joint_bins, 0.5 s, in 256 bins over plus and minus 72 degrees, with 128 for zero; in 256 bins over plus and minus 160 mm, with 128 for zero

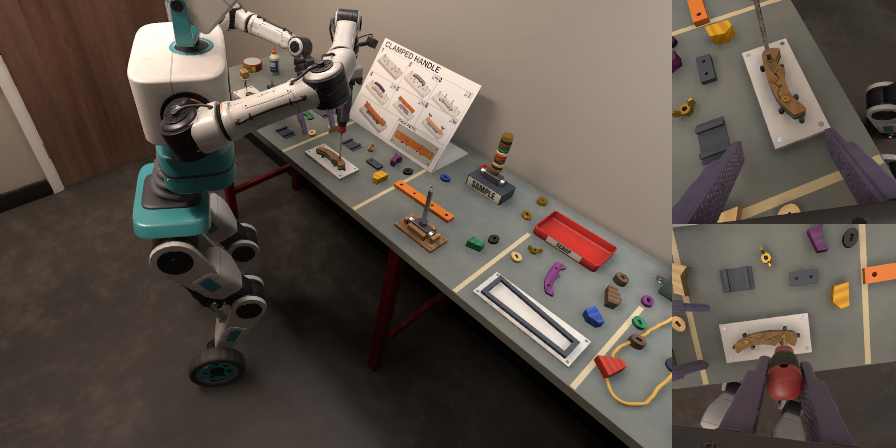R joints 108 4 -93 76 -72 93 -119, 455 37 202, 0 0 -100, 20 -98 0, 33. L joints 73 71 -84 119 101 -54 -35, 415 178 71, 14 -56 -82, -97 -25 0, 90. Torso joints 323. Base. Camera 155 -1097 889, 19 69 -70, 98 -21 5

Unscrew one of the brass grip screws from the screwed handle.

130 127 128 127 130 129 146 0 128 128 128 128 128 128 128 180 128 128 128 128
